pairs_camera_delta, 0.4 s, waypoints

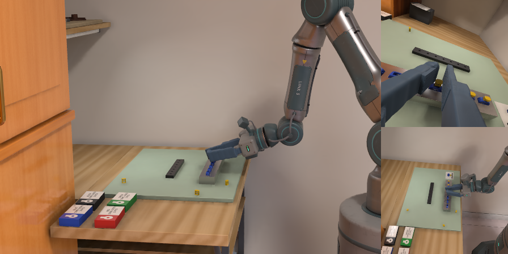R 59 80 1896, -92 29 26, 18 -29 94, 12. Base. Camera 536, -1 -98 -21

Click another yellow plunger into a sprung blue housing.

position x=+1 y=+4 z=-1 rotation rx=-0.6 ry=+0.0 rz=+0.1 grip=-3 | base forward=+0 left=+0 turn_left=+0.0
